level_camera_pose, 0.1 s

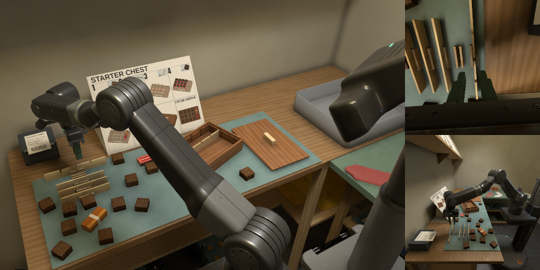R -409 807 953, 1 100 0, -49 1 87, 22. Base. Camera 1741, 1 60 80, 100 -2 0
R398702488501600500451501587022 B500500500

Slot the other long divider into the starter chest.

R394703487500600500452500588022
